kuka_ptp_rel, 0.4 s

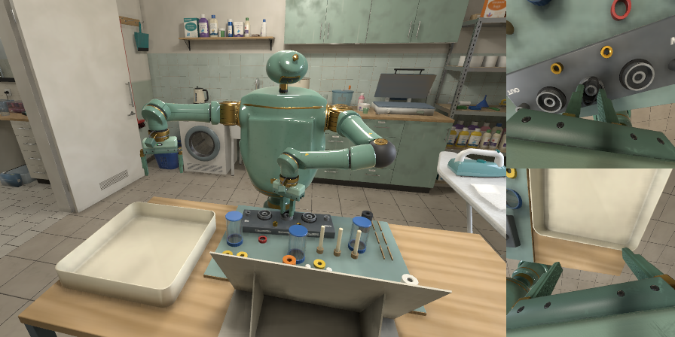R joints 103 73 -86 109 137 -123 55, 424 -385 1092, 1 0 -100, 41 -91 1, 110. L joints 88 25 -100 119 107 -98 101, 352 65 931, 0 0 -100, -42 -91 0, 26. Torso joints 354. Base. Camera 1211 116 1479, -90 -19 -40, -21 98 0

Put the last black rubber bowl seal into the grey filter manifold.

L: PTP_REL {A1 -0.07, A2 -0.14, A3 -0.04, A4 -0.05, A5 -0.08, A6 0.03, A7 0.09}
L: GRIP(57.5)
